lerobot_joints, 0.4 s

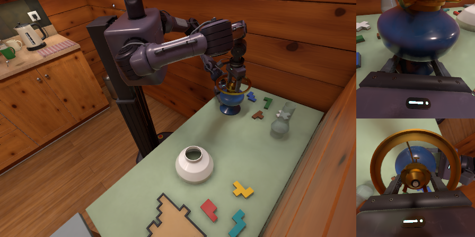R joints 104 5 -110 83 -73 17 145, 486 25 931, 0 0 -100, -38 92 0, 71. L joints 60 50 -112 92 11 20 -124, 477 49 792, 30 -88 -37, -94 -33 0, 81. Torso joints 719. Base. Camera 325 -776 1501, -15 69 -71, 99 10 -11
{"right_j1.pos": 104.4, "right_j2.pos": 4.6, "right_j3.pos": -110.2, "right_j4.pos": 82.7, "right_j5.pos": -72.8, "right_j6.pos": 16.6, "right_j7.pos": 145.5, "right_grip.pos": 65, "left_j1.pos": 59.6, "left_j2.pos": 50.1, "left_j3.pos": -111.7, "left_j4.pos": 92.4, "left_j5.pos": 11.1, "left_j6.pos": 20.0, "left_j7.pos": -123.8, "left_grip.pos": 73, "t1.pos": 718.6, "forward.pos": 0.0, "left.pos": 0.0, "turn_left.pos": 0.0}

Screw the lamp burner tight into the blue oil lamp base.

{"right_j1.pos": 101.0, "right_j2.pos": 5.6, "right_j3.pos": -105.6, "right_j4.pos": 81.5, "right_j5.pos": -77.2, "right_j6.pos": 12.9, "right_j7.pos": 169.6, "right_grip.pos": 56, "left_j1.pos": 59.5, "left_j2.pos": 49.8, "left_j3.pos": -111.9, "left_j4.pos": 92.2, "left_j5.pos": 10.7, "left_j6.pos": 19.4, "left_j7.pos": -124.0, "left_grip.pos": 73, "t1.pos": 718.3, "forward.pos": 0.0, "left.pos": 0.1, "turn_left.pos": 0.0}
